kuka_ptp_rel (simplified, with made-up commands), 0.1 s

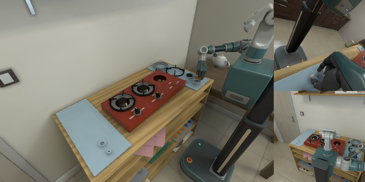R joints 80 78 -89 119 122 -81 -89, 328 -224 912, -1 1 -100, -56 83 1, 12, tips 15 27 124, 15 66 126, 6 43 74, -10 40 66, -21 39 60. Torso joints 661. Base. Camera 15 862 1558, 57 -55 -61, -72 -69 -4

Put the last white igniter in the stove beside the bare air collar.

PTP_REL {A1 -0.16, A2 -0.13, A3 -0.09, A4 -0.06, A5 -0.31, A6 0.09, A7 0.06}
GRIP(12.5)
